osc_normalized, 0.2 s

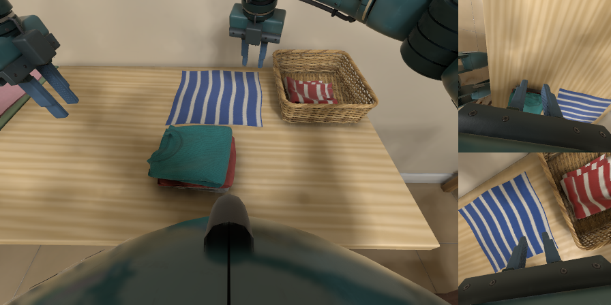R 624 -61 140, 21 -1 -98, -24 -97 -4, 29. L 405 290 181, -1 -14 -99, 100 -4 -1, 28. Base. Head 0 52. Camera 104 0 426, 62 0 -79, 0 -100 0

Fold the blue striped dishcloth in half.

[-0.022, 0.000, 0.000, 0.021, 0.014, -0.087, 0.47, 0.051, -0.037, -0.009, 0.000, -0.001, 0.014, 0.49, 0.000, 0.002, 0.000, 0.000, 0.000]
